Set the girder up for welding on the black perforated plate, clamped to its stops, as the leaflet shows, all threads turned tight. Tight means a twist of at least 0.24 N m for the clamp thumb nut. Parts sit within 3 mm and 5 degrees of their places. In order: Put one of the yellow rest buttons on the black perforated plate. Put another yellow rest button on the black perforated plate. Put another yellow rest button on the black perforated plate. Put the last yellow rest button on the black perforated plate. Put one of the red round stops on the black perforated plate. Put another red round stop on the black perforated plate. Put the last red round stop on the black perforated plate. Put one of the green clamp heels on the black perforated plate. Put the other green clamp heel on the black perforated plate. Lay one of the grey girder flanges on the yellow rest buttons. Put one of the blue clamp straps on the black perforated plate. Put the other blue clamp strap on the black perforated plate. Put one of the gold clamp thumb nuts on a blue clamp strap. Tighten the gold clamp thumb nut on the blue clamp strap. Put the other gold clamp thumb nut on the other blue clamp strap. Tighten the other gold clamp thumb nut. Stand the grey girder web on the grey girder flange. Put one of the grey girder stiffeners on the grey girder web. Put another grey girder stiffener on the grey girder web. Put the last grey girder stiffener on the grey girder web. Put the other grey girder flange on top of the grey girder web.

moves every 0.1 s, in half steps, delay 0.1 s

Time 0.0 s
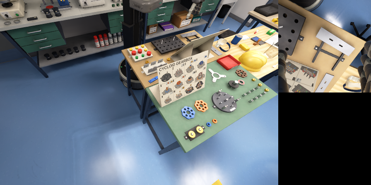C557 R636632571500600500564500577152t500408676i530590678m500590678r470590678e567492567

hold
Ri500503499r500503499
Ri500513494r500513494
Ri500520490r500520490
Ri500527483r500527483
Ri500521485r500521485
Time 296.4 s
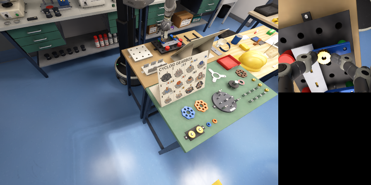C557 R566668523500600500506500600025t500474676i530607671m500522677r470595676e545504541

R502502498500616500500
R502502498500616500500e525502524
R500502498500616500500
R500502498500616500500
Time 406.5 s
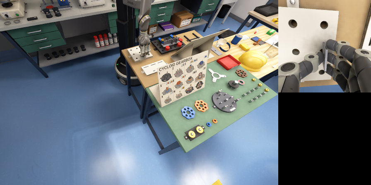C557 R517676474506599489545488412001t500488676i530511678m500512679r470510678e520515517

hold
Rt500505498i500498499m500496498r500498499
Rt500501500i500499500m500499500r500499500
Rt500499500i500501500m500501500r500501500
Rt500498500i500503500m500502500r500503500
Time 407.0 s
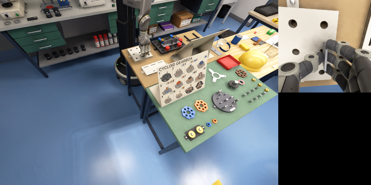C557 R517676474506599489545488412002t500487676i530511678m500512679r470510678e520515517

Rt500497500i500504500m500504500r500504500
Rt500495500i500505500m500505500r500505500
Rt500492499i500507500m500508499r500508500
Ri500506500m500506499r500507500
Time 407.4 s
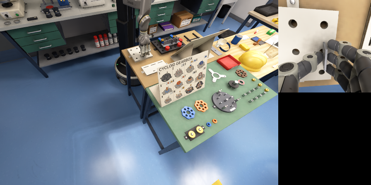C557 R517676474506599489545488412008t500484676i530514678m500516679r470514678e520515517

Rm500503499
Rt500498500
hold
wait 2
R500496500
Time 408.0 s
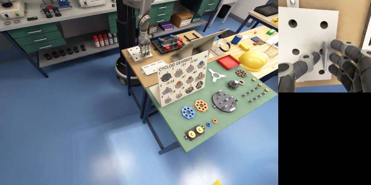C557 R517676474506599489545488412019t500478676i530520678m500520678r470520678e520515517

R500492500
R500484500
R500476500
R500470500
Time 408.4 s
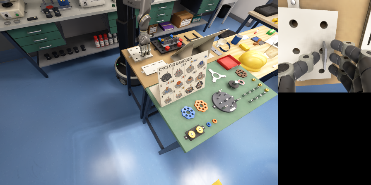C557 R517673473506599489545488412019t500478676i530520678m500520678r470520678e521513519

R500464500
R500450500
R502440502502500502500
R504442501509500504500
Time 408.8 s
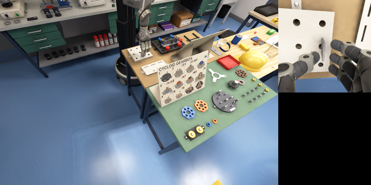C557 R517664474506599489545488412020t500478676i530520678m500521678r470520678e525506527

R506456501514500507500
R508486500514500507500
R506510501514500507500
R502514500
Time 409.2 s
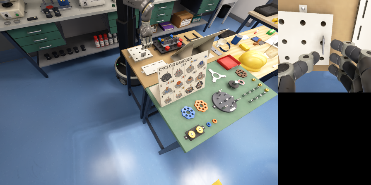C557 R519657474502600496546496411020t500478676i530520678m500521678r470521678e532506531

hold
hold
hold
Rt500499501i500501500m500501501r500501500
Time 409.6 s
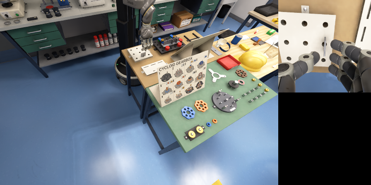C557 R519658474500600500546500411020t500478676i530520678m500521678r470521678e535508529

Rt500488505i500519505m500512504r500518505
Rt500464507i500555504m500535506r500555504
Rt500447504i500583489m500555502r500583489
Rt500444496i500574480m500555496r500574480
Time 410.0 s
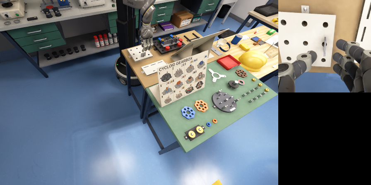C557 R519658474500600500546500411064t500457682i530557685m500544684r470557685e535508529

Ri500542482m500536493r500542482
Rt500479494i500516490r500516490
Rt500488496i500511491r500513490
Rt500494498i500511491r500511491
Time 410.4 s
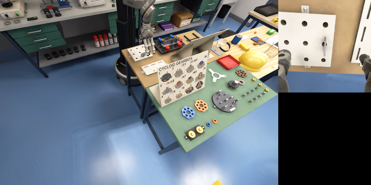C557 R519658474500600500546500411152t500412678i530615665m500589678r470615665e535508529

Rt500502499m500495500
Rt500512499m500487500
R502500502498500498500i500501499m500488500
Rt500510499m500489500
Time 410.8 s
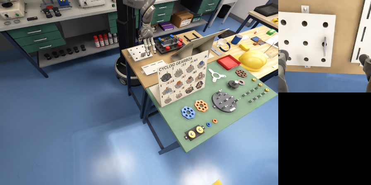C557 R519658474500600500546500411141t500416677i530625657m500580678r470622660e535508529

R502498502498500498500t500508500m500489500
R502498502496500499500t500507500m500489500
R503500504496500499500t500507500m500489500
R503500504496500499500t500507500m500489500
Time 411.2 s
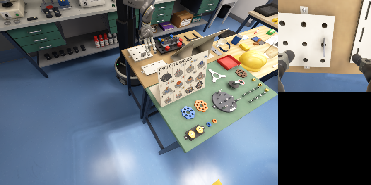C557 R519658475501600497546497411118t500426676i530625657m500567678r470621660e534507530

R502500502495500497500t500508500m500488500
R502502502495500497500t500508500m500488500
R503504504495500497500t500509500m500488500
R503506504t500509500m500488500
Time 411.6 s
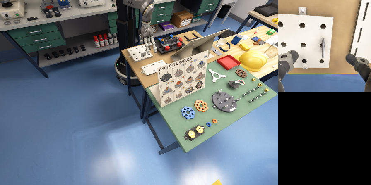C557 R520658475503600494545493411098t500433676i530625657m500554678r470621660e532506530

R502506502498500498500t500509500m500488500
R502506500t500509500m500488500
R502508502498500498500t500510500m500488500
R502508502t500509500m500488500
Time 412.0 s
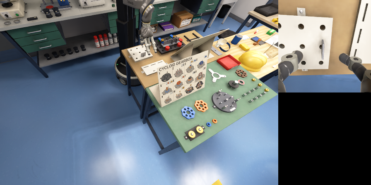C557 R521660475504600492545491411071t500444676i530625657m500538678r470621660e530506529

R500508502t500511500m500487500
R500508500t500512500m500487500
R500508500t500512500m500494500
R500506500t500512499m500495499
